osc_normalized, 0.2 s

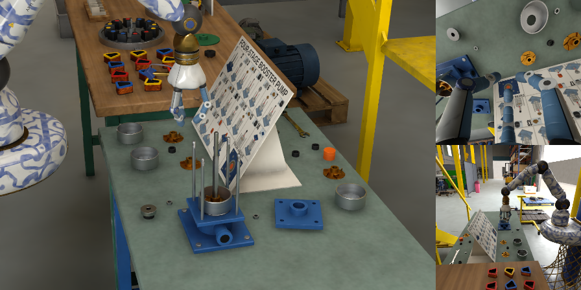R 521 -47 179, -1 0 -100, 75 67 -1, 31, tips 0 -24 147, 20 12 147, -20 12 147. Base. Camera 133 -1607 958, 25 85 -47, 96 -28 2

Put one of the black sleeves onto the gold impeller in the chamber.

[-0.009, 0.268, -0.127, -0.006, 0.002, 0.076, 0.57, 0.000, 0.000, 0.000, 0.000, 0.000, 0.000, 0.000, 0.000, 0.000, 0.000, 0.000, 0.000]
